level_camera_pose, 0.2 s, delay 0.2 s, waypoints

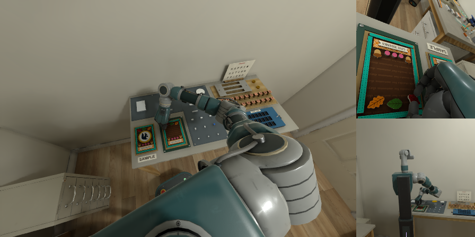R -72 650 322, 1 100 0, -29 0 -96, 4, tips 18 32 106, 19 57 108, 7 43 68, -10 41 60, -22 40 55. Base. Head -28 60. Camera 667, 0 87 49, 100 0 0
R482663331501600500471500404004t500500500i500500500m500500500r500500500l500500500 B500500500 E500500

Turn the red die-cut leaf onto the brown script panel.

R481665330501600501473501404001t500501499i500496498l500500501
